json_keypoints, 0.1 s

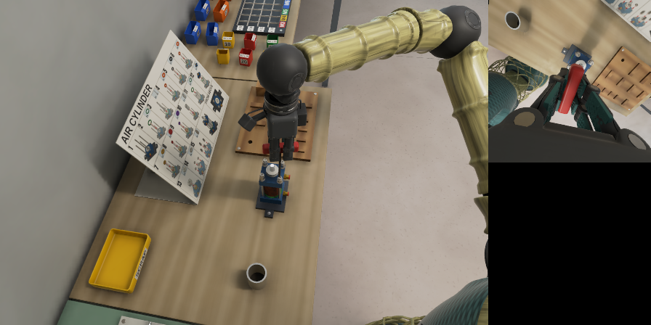R 617 -161 255, -1 0 -100, 55 -84 -1, 16. Base. Camera 403 275 921, 33 -46 -83, -86 -51 -7
{"arm": {"points": [618.5, -161.7, 375.0, 607.5, -146.2, 255.1, 627.4, -176.6, 254.9]}, "base": [0.0, 0.0, 0.000]}

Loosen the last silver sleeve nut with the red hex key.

{"arm": {"points": [618.1, -161.4, 377.7, 614.7, -151.8, 257.7, 618.8, -171.4, 257.7]}, "base": [0.1, 0.0, 0.000]}
